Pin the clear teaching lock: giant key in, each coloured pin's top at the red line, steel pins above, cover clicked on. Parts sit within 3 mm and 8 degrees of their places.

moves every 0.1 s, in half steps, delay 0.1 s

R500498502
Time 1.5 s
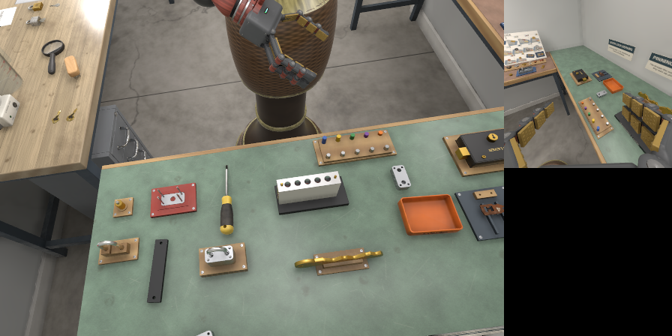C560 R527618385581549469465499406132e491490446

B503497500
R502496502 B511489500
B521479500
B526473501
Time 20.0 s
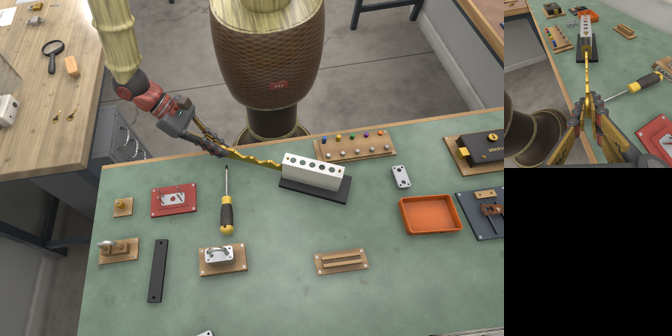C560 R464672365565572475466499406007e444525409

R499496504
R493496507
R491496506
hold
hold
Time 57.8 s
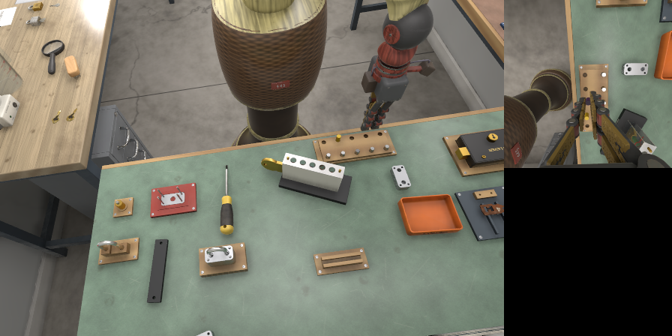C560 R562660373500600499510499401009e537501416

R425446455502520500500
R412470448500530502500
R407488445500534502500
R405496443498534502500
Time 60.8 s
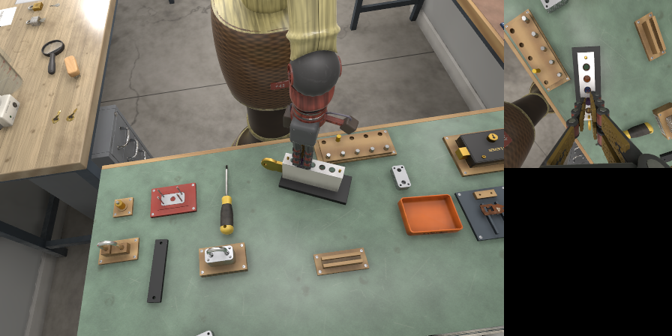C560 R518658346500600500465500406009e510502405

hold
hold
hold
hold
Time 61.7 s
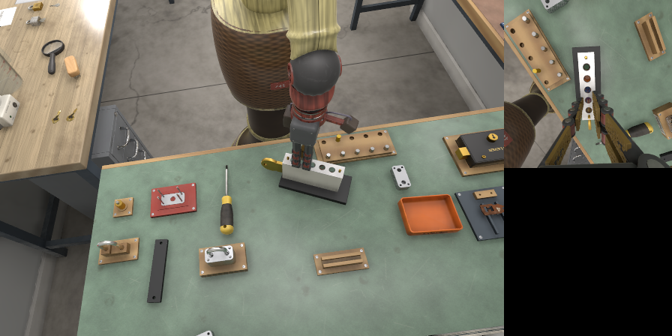C560 R518656346500600499465499406019e510501406

R538480544500472500500
R551496553500466500500
R554502556502464498500
R550508555502464498500
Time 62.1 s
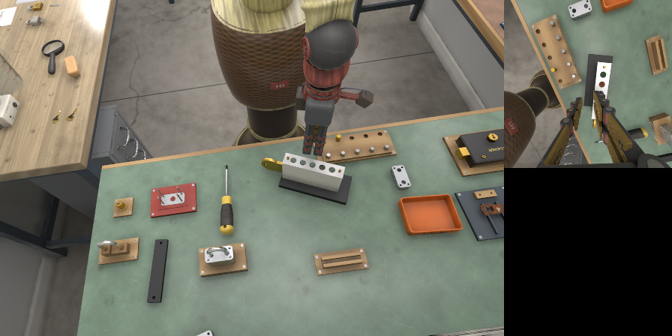C560 R525651353499600499482499402024e514496413

R547512550502466498500
R547524552502474498500
R547536552500482498500
R543554549
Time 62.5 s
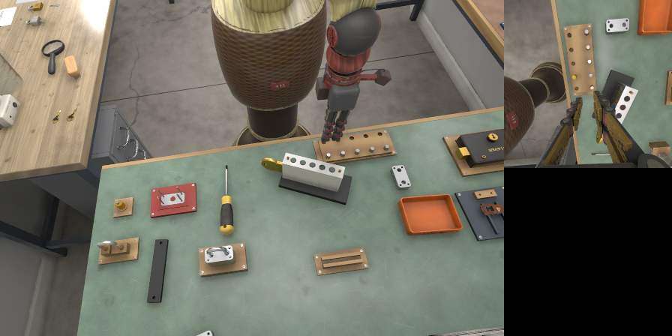C560 R537654364500600500506500400024e520496416

R537564542
R525562529
R513552517
R504542511
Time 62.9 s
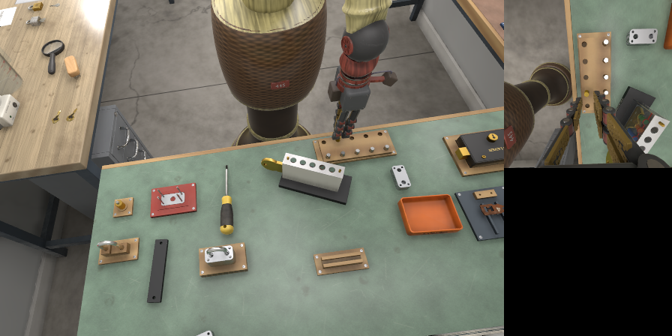C560 R545667372500600500510500400024e528502411

R499532506500500500500
R498516502
hold
R498498502
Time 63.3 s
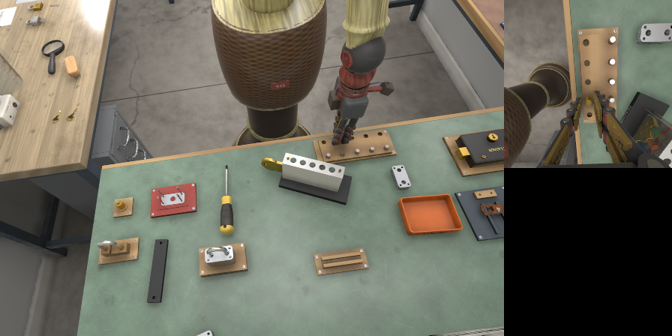C560 R546675373499600500510500400024e531508407

R497498504500500498476
hold
hold
R498496502
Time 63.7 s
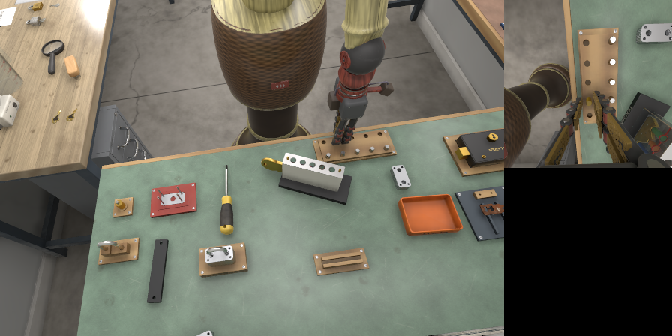C560 R546675373500600500510500400024e531508407

hold
hold
hold
hold
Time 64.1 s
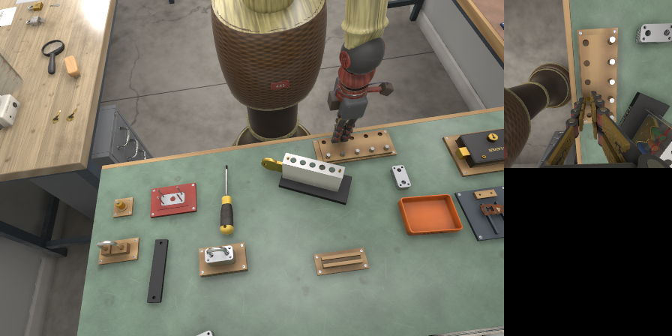C560 R546675373500600500510500400010e531508407

hold
hold
R496474501
R494448499
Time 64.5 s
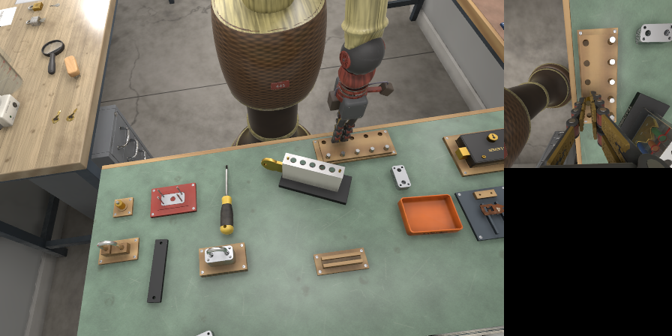C560 R546675373500600500510500400009e531508407

R487420493
R478406488
R462406474500502500500
R448420461500508502500
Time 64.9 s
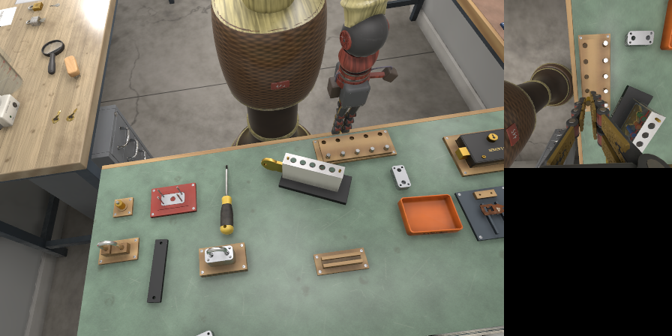C560 R544661372501600500510500400009e525498416

R435444448500520502500
R424468440500530502500
R418486439500534500500
R418496439500532502500
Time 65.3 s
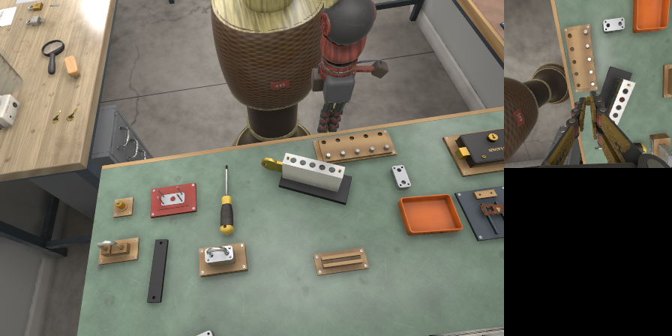C560 R531648362501600500497500400009e515493420

R429502447498524502500
R443506460498516502500
R457510471498510502500
R467508479
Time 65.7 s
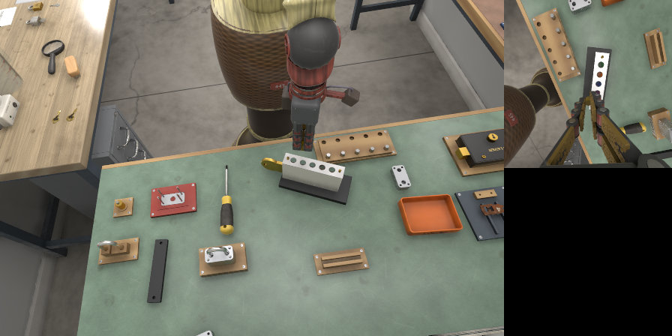C560 R516649351501600500479500402009e509495414

R482506488
hold
R498498502
hold
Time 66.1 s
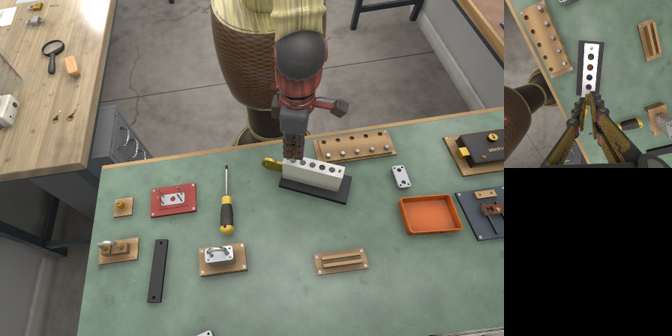C560 R512651347500600499477499403009e507497411

hold
hold
hold
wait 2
R500510502
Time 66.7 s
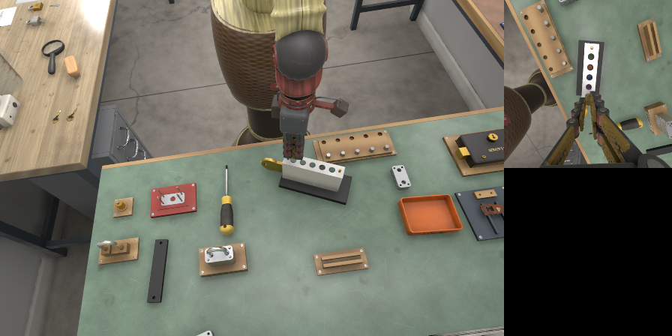C560 R512651348500600499477499403009e507497411

R500526502
R498532502500498500500
R498528502
R498516502
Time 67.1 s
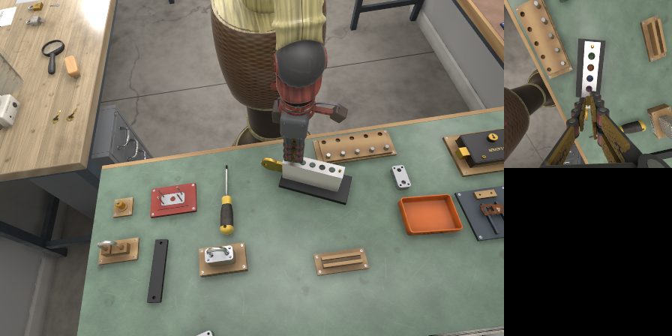C560 R512655348500600500477500403009e507500408

hold
hold
hold
R500496502500500500510
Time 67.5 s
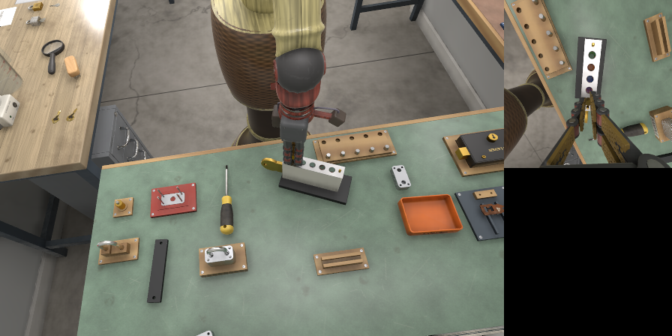C560 R512658348500600499478499403009e507501406

hold
hold
R498498502
hold
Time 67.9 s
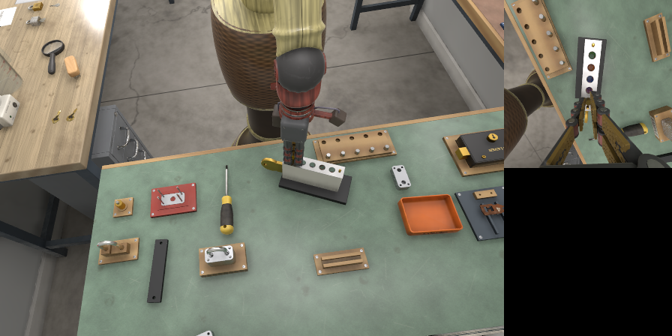C560 R512658348500600499478499403013e507501406

hold
hold
hold
R506470503500500500505
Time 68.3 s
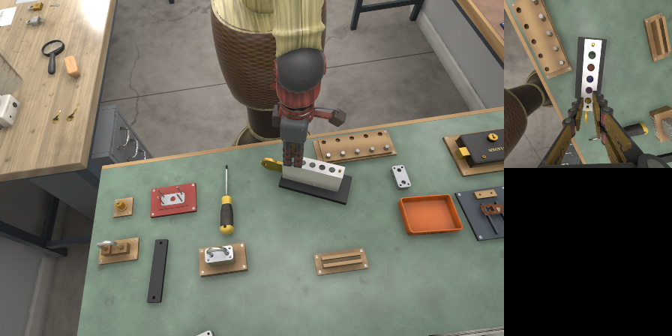C560 R512658348500600499478499403019e507501406

R519448508500498500500
R552456514500490500500
R587482525502484500500
R607498527500482500500
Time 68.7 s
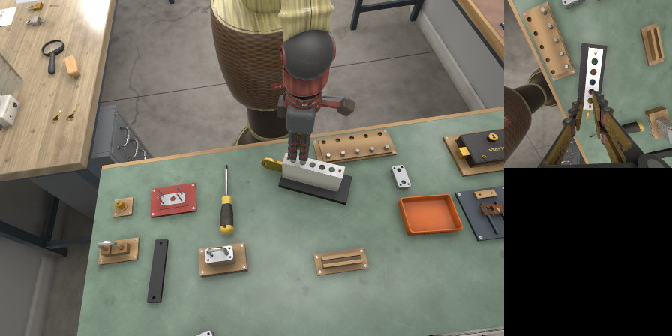C560 R517651349500600499480499402019e510497411

R611502526500480500500
R608502529500480498500
R606500529500480498500
R604502531500480498500
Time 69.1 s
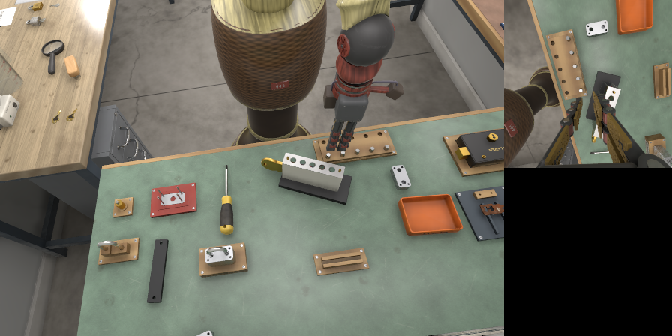C560 R541651354499600499494499400024e521497414

R604510529500480498500
R601526528503484496500
R593544524503490496500
R575562521
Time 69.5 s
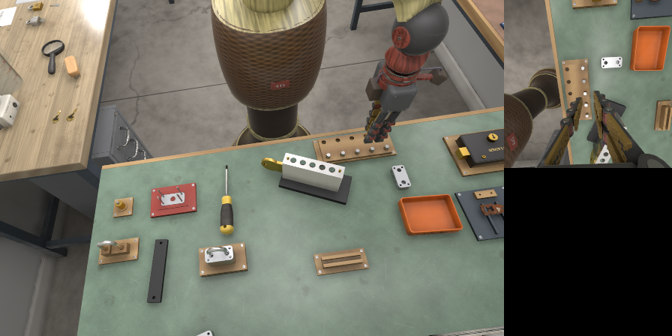C560 R563654360499600500508500400024e534501415

R556570517498498498500
R533566510
R515556505
R503546505
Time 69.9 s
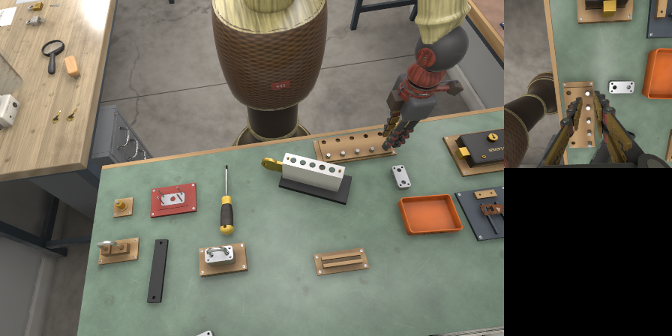C560 R576668363499600500510500401024e545510410

R499538504
R498520502
hold
hold
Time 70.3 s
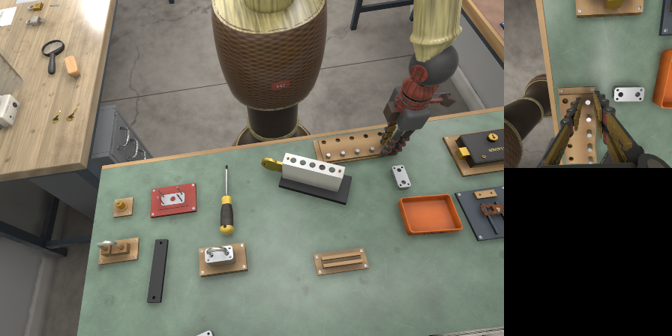C560 R577677364500600500510500401024e548516406

R498498502500500500476
hold
hold
hold
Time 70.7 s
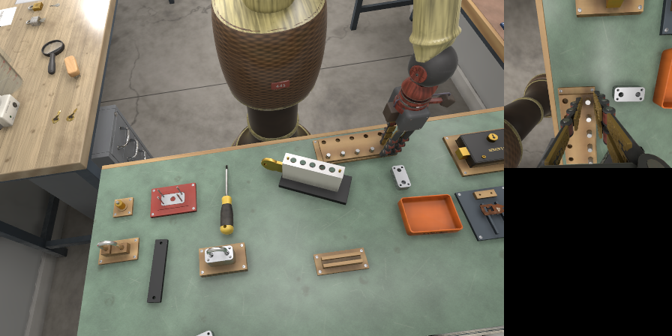C560 R577677364500600500510500401024e548516406

R498496502
hold
hold
hold
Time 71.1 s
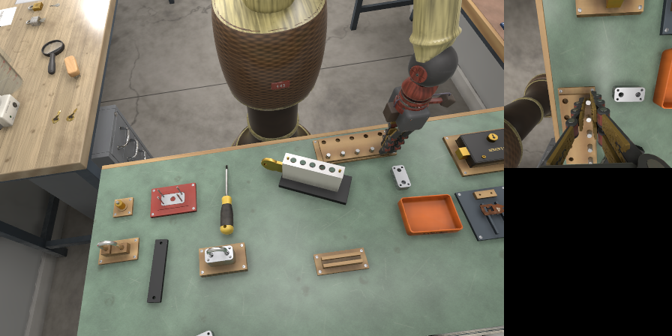C560 R577677364500600500510500401010e548516406

hold
hold
R498474500
R494450499
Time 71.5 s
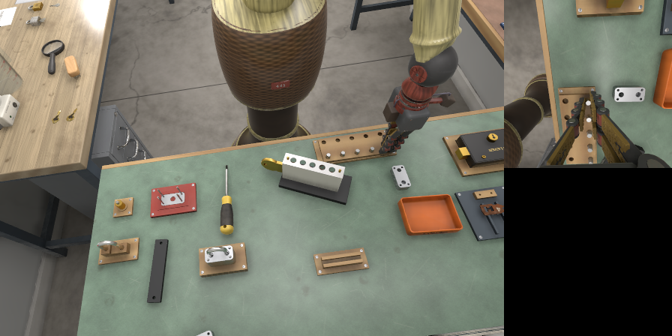C560 R577677364500600500510500401009e548516406

R487424493
R477412491
R465408483
R454418475502504500500
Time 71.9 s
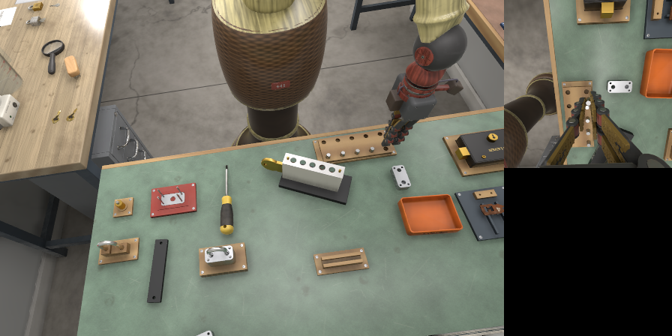C560 R575663362500600499510499401009e542507412

R449442472502516500500
R445466471500528502500
R441484470500536502500
R436490465500538502500
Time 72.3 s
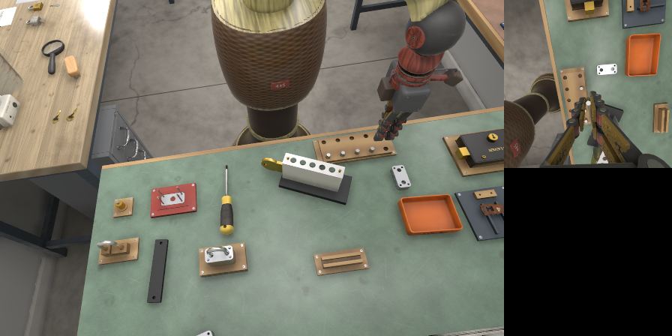C560 R565651357500600500499500400009e533500415

R432494462500536500500
R430496464498536500500
R429496466498536502500
R435498467498532502500
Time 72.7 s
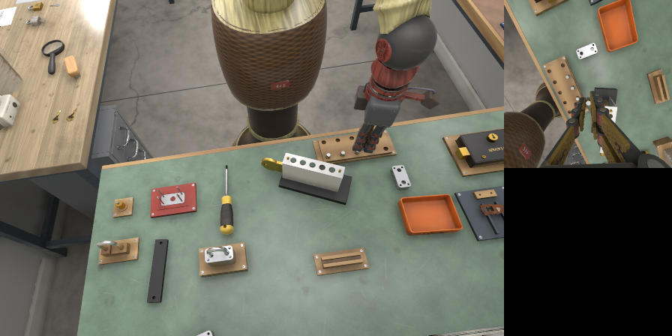C560 R551650348501600500472500404009e525500411

R445502471500524502500
R454506475500514502500
R461508480
R468506486498502500500
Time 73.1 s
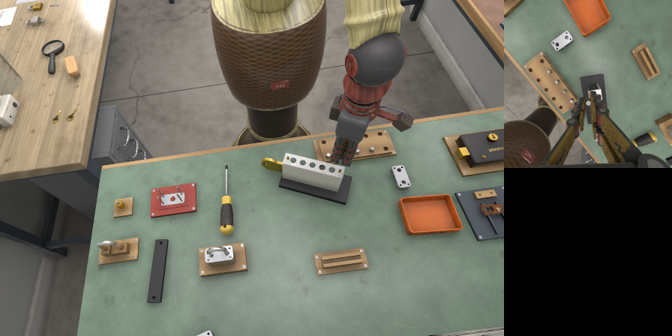C560 R539651342500600500455500411009e520502407

R481502492
hold
hold
hold
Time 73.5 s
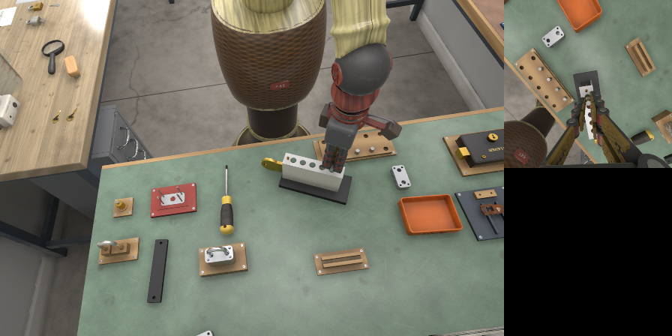C560 R535652339500600499454499411009e518503406

hold
hold
hold
hold
R497508504
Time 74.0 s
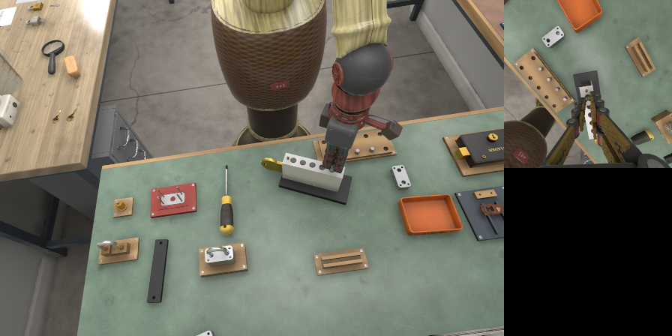C560 R535652339500600499454499411009e518503406

R497518504
R498524502
R498518502
R497510504
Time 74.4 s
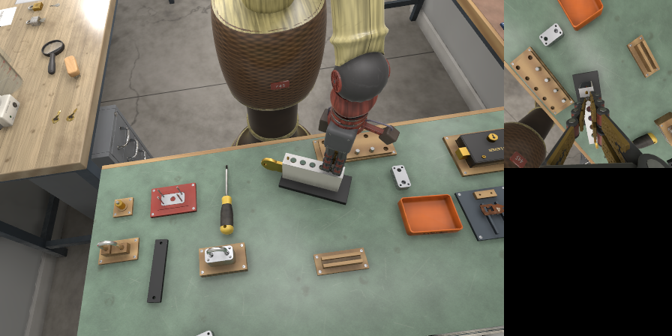C560 R535657339500600500454500411009e519505404

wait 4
R498496502500500500510
hold
hold
hold
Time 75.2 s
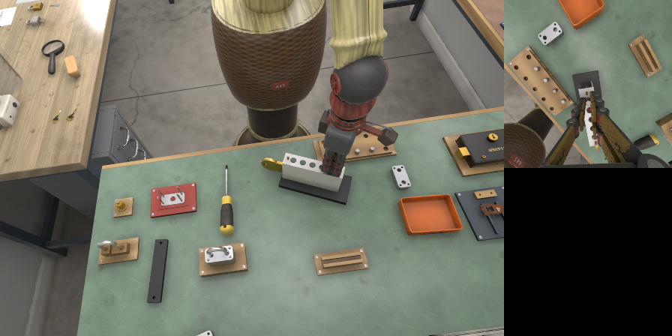C560 R535658339500600499454499411009e519506403

hold
hold
hold
hold
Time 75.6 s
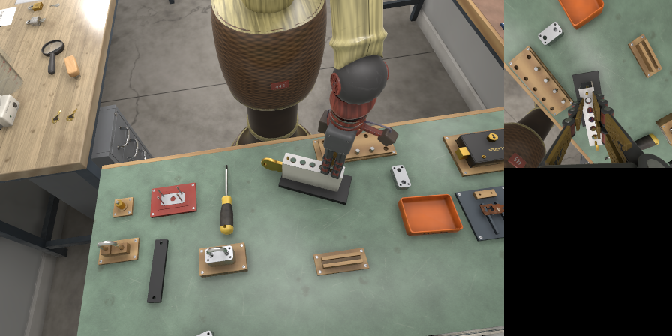C560 R535658339500600499454499411019e519506403

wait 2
R501472504500500500505
R507452507500498500500
R523456519500484500500
R537480532500470500500
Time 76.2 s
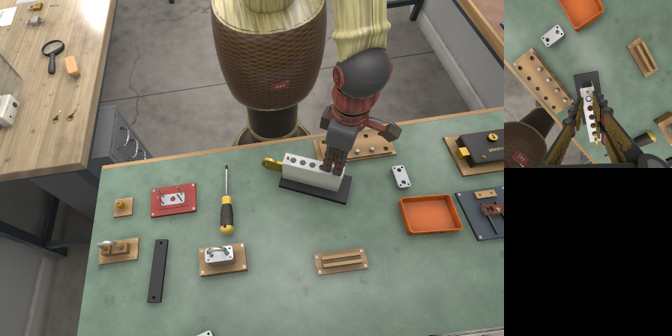C560 R535653340500600499455499411019e519503406

R546496537502464500500
R550502538502462500500
R550504538500462498500
R546504537500464498500
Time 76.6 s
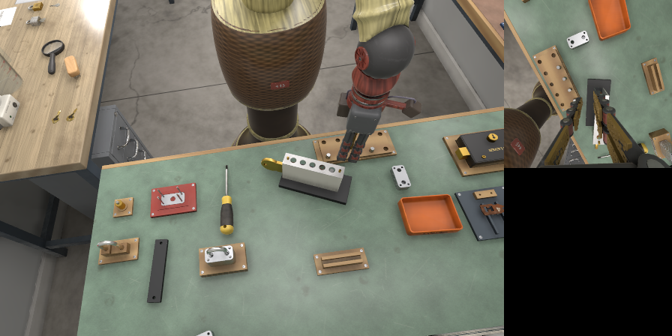C560 R545651347499600500478500403024e523501410

R542506537500464498500
R540512534500464498500
R548530538500476500500
R555548543502490500500
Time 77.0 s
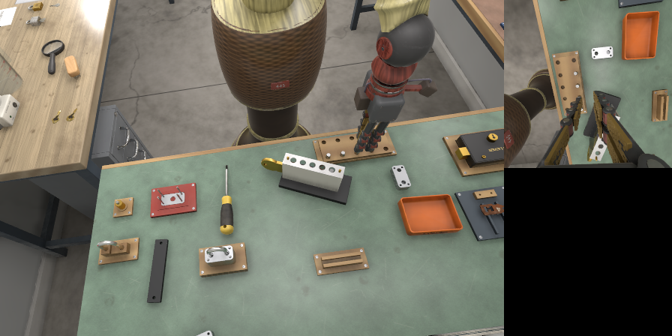C560 R555653354500600499505499400024e529501413

R549560540
R539562530500500498500
R520558520
R506550511
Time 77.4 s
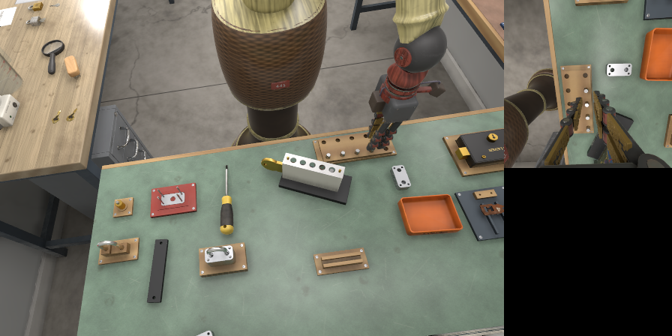C560 R566666362499600500510500400024e538508410

R499540504
R498532502
R498518502
hold
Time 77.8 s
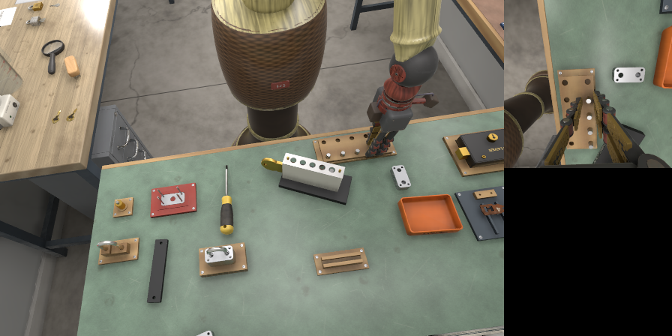C560 R567676363500600501509501400024e542514406

hold
R497496504500500500476
hold
hold
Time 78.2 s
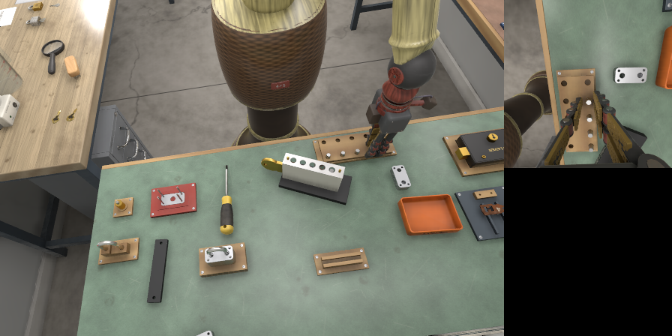C560 R567677363500600500509500400024e542515405

hold
hold
hold
hold
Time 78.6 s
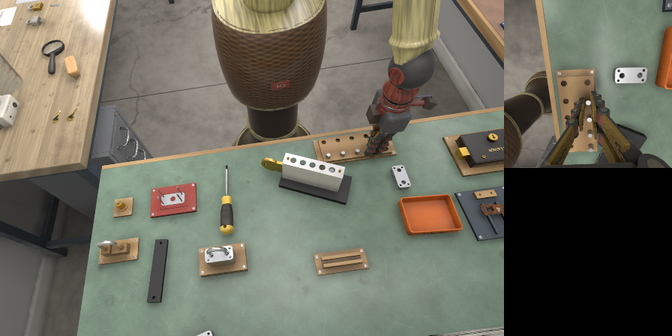C560 R567677363500600500509500400010e542515405

hold
R498496502
hold
hold
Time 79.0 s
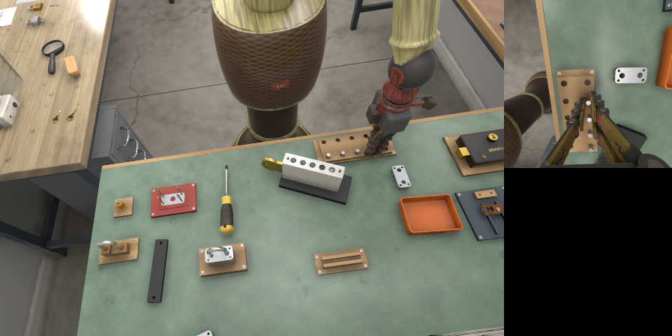C560 R567677363500600500509500400009e542515405

R498474502
R494450499
R487424495
R477412491
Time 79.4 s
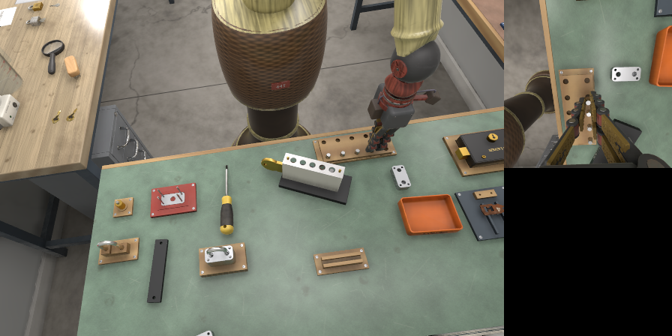C560 R567670363500600500509500400009e540511408

R463410481500500500500
R450418472500504500500
R445442469500516500500
R441466468500530502500
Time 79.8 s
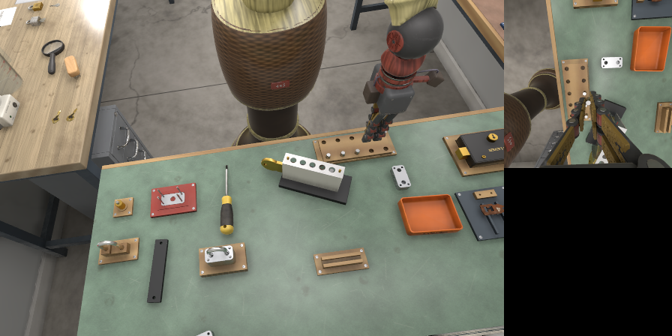C560 R558653358501600500507500400009e531501415

R434484465500536502500
R426492461500536502500
R424496461500536500500
R428498461498534500500
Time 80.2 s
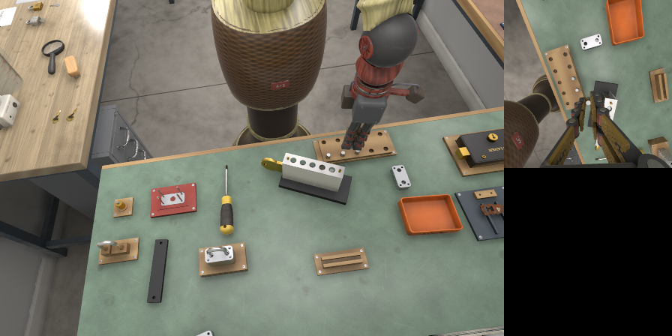C560 R544650350500600500481500402009e523499413

R437502467498524502500
R450506476500514502500
R461508482500506502500
R468508486
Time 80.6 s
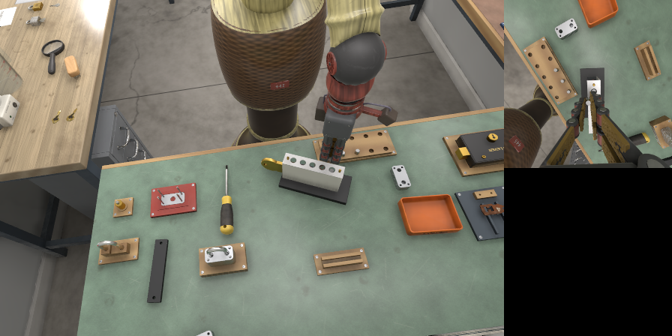C560 R532651343500600500466500406009e517501409

R481504492
hold
hold
hold
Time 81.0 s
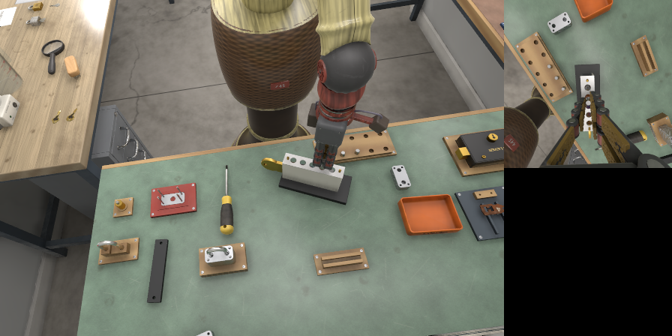C560 R529652342500600500466500406009e515502407

hold
hold
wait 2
R498508502
R498518502498502500500
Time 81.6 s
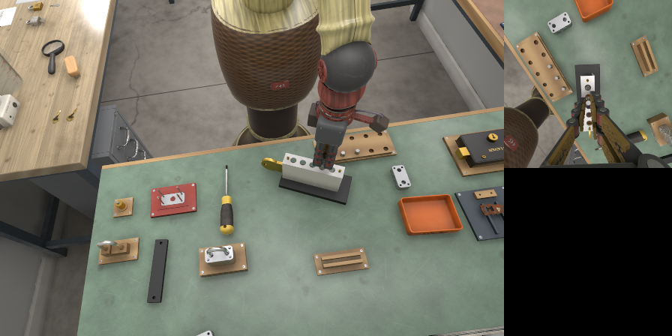C560 R529653341500600500466500406009e516502407

R497522504
R498518502
R498510502
hold
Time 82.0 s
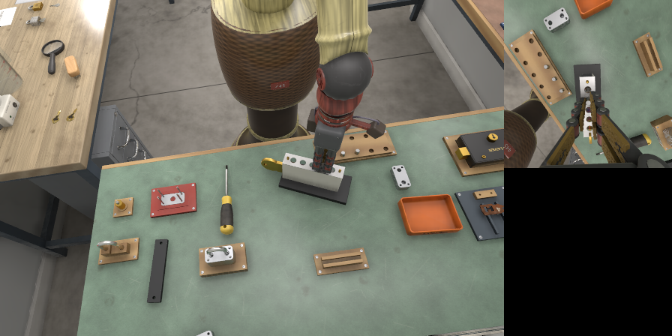C560 R529658342500600499465499406009e516504405

hold
hold
hold
R498496502500500500510
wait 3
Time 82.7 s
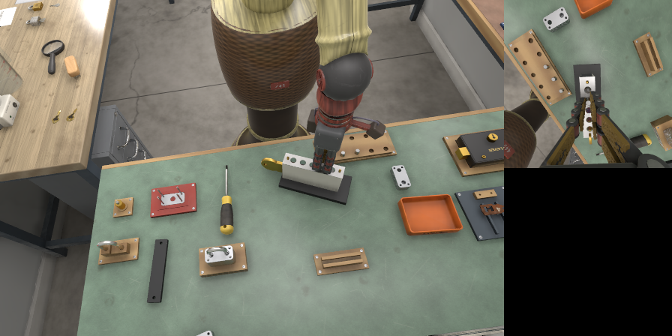C560 R529658342500600499465499406009e516505404

hold
hold
hold
hold
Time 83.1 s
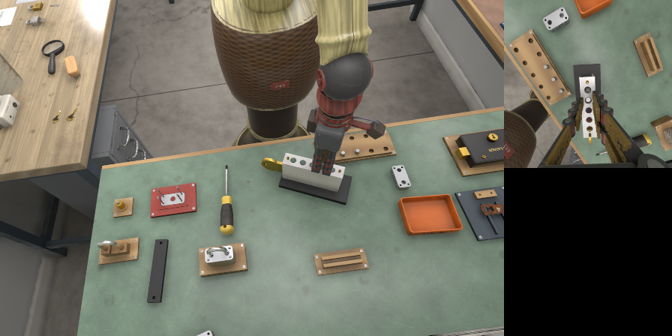C560 R529658342500600499465499406019e516505404

R501472504500498500505
R508452510500496500500
R523458519500484498500
R536482534502470498500
